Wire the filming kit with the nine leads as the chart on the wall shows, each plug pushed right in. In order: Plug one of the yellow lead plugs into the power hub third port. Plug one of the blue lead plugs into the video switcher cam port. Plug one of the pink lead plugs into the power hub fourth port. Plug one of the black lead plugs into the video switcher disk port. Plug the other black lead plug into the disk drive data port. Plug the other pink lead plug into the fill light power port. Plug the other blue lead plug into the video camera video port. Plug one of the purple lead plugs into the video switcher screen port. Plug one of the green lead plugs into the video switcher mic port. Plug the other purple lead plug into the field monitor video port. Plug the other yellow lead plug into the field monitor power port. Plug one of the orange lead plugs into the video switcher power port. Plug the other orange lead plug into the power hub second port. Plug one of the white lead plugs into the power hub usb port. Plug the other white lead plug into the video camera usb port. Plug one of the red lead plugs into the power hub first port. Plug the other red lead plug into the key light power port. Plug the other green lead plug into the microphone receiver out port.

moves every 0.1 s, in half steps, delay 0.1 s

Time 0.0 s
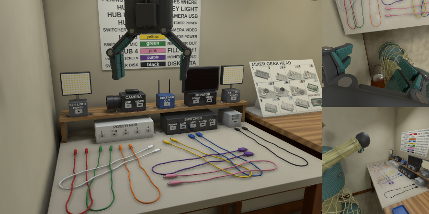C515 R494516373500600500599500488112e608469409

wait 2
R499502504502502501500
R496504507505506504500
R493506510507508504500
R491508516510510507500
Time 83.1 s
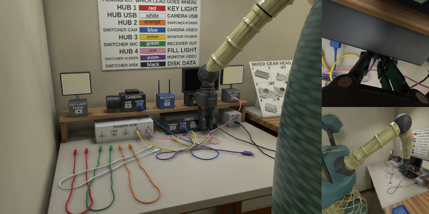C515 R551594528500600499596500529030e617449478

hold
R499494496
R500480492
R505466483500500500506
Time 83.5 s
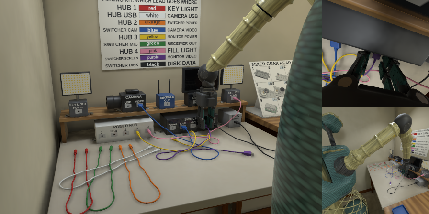C515 R551594528500600500596500529032e617449477

R512458458
R517456432e523450463
R507454415e515442454
R489450407500502500512e500440450
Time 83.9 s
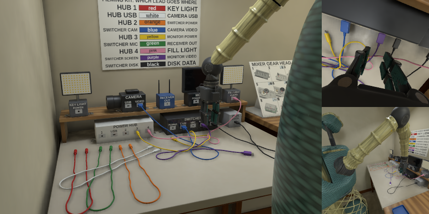C515 R553586519500600500596500529038e621440471

R458444411e479444450
R429442420499504498500e459452455
R408450428e440466462
R397462438498504499500e430476470
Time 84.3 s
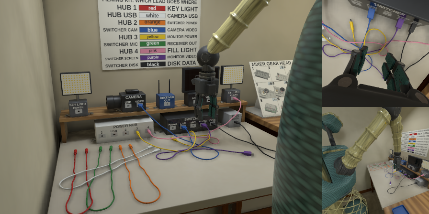C515 R545574501500600501596500527050e616428460

R388476448498506501500e419490479
R379490456e408502487
R376498459500504500500e405512490
R376500461500506500500
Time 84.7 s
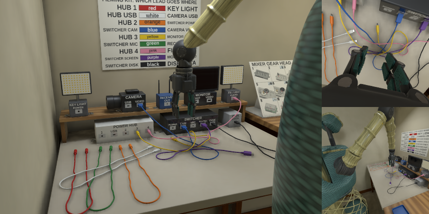C515 R518568488501600500597499524050e598424454

R376500461499506502500
R375502463499504502500
R376506467499504502500e410532487
R377512472499504502500e413540490
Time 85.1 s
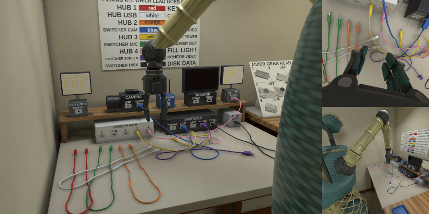C515 R491568480501600500598499519050e576428450

R383528486499504502500e410552495
R390546500499504502500e410564502
R401560514499504502500e416574510
R411564521501504502500e428578513
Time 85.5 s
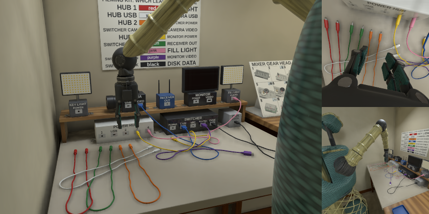C515 R466576478501600499599499516050e556439449

R429556522
R445546518501502502500
R461532514
R476522510
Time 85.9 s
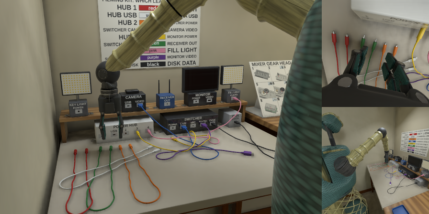C515 R451587482501600499599499514050e542455451

R490510506
hold
hold
hold
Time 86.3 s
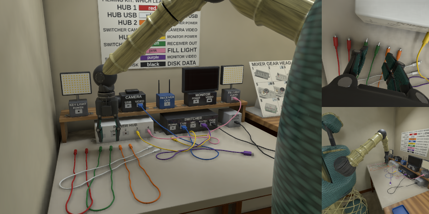C515 R449589483500600500599500514050e539459452

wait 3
R499500502
hold
R502500501
hold
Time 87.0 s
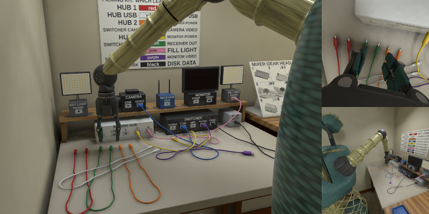C515 R449589484500600500599500514050e539459452

hold
R501518496500502500470
R504538493
R504550493
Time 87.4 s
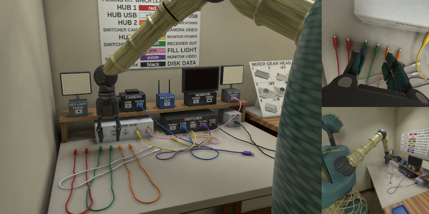C515 R449589484500600500599500514050e539459452

R503548497
R501536498
R501522498
R501510498
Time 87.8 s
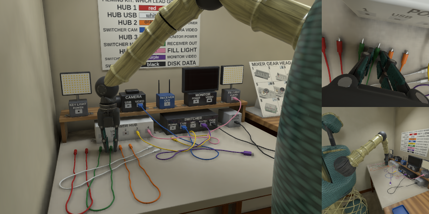C515 R450600483500600500599500513020e536464452

hold
R500504500500500500480
hold
hold
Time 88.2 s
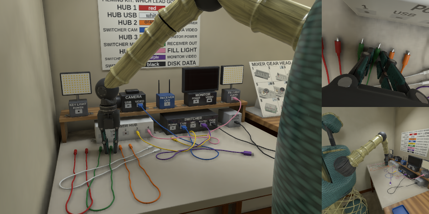C515 R450601482500600500599500513017e536465452

hold
hold
hold
hold
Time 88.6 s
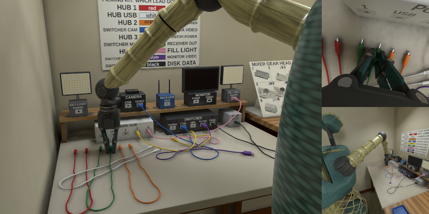C515 R450601482500600500599500513011e536465452

R501482496
R502460494e517474499
R508438488
R516426482500498500500
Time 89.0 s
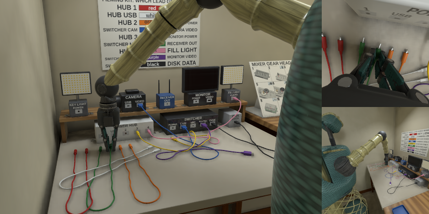C515 R450599482500600500599500513011e537462452

R528418475500496500500
R542418470498494499500
R562430478499494498500e564432495
R581446492499494498500
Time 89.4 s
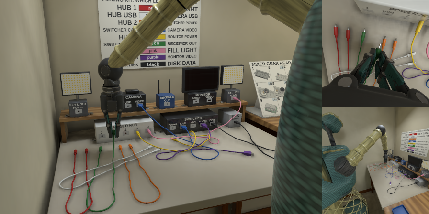C515 R456580477499600500599501516011e546447448

R597470509498494499500
R609490520498494499500
R613500528499494498500
R612500529e581474523
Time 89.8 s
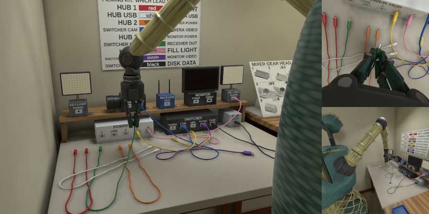C515 R477573477499600500598501521011e563435450

R611500527501496498500e583478523
R613500528501494498500
R611500527500494500500
R610500529
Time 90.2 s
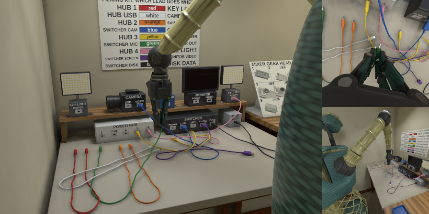C515 R501573483500600500597500524011e581430454

R610500531501496498500e585488514
R607502534
R595504547499496498500
R579506560
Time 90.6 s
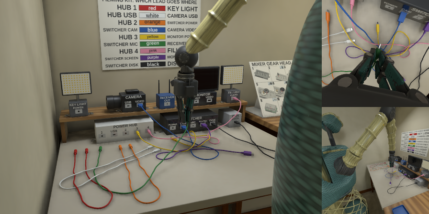C515 R526573490499600500596501527011e600427457

R562512567501498498500e554522530
R548516572e543528531
R537524567e525532530
R527534558
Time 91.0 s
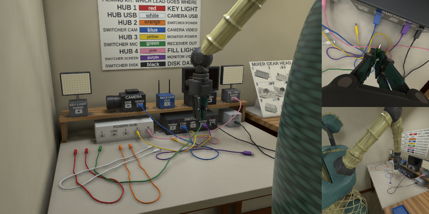C515 R540576504500600499596501529011e613431464

R514544539
R504550522
R499552512
R495548509
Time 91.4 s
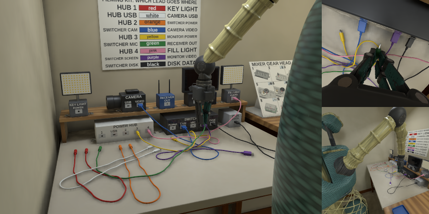C515 R545585513500600499596500529011e613439470

R496538505e486526519
R497526503
R499512502
hold
